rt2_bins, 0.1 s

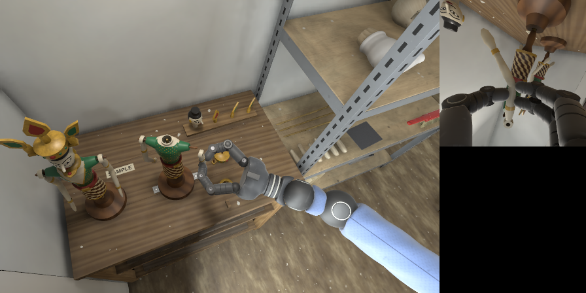R 726 -127 196, 71 70 -2, -69 68 -25, 8, tips 0 -18 158, 15 13 159, -15 13 160. Base. Camera 464 8 801, 41 -29 -87, -44 -89 9

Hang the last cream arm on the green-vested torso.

0 129 128 127 128 128 128 255 128 128 128 128 128 128 128 128 128 128 128 128
